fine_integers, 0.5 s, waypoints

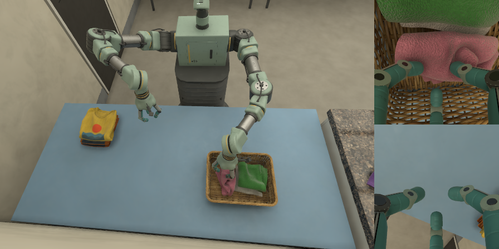R 476 -244 1009, 8 0 -100, 0 -100 0, 36, tips 0 -26 146, 23 13 146, -23 13 146. L 691 132 864, 16 -4 -99, 86 50 12, 41, tips 0 29 146, 25 -14 146, -25 -14 147. Base. Camera 986 37 1835, -49 -10 -87, -8 99 -7
47579,-24400,100864,31371,7,1302,3614,0,-2617,14635,2259,1306,14647,-2259,1278,14646,69073,13152,86382,14936,25850,713,4112,0,2877,14646,2453,-1407,14637,-2472,-1445,14669,0,0,0

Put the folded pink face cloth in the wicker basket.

47582,-24384,100868,31368,7,1292,3635,0,-2626,14634,2264,1320,14642,-2273,1274,14641,69181,13194,85114,14918,25843,718,4141,0,2896,14628,2518,-1427,14649,-2473,-1478,14662,-13,-7,0
